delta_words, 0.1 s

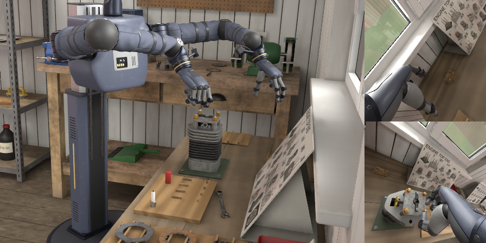R 67 403 1487, 0 100 0, 78 0 -63, 10, tips 17 29 106, 18 65 108, 6 43 74, -10 40 66, -21 39 60. L 341 401 1698, -1 100 0, -73 -1 68, 94, tips 15 8 124, 24 -101 125, 6 -101 125, -10 -41 66, -21 -39 60. Base. Camera 608, 1 29 96, 100 -4 0

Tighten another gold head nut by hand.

R right 1 up 1 away 4 ccw 9 close 1t500500499i500500500m500500500r500500500l500500500 L right 0 tipaway 0t500500500i500500500m500501500l500500500
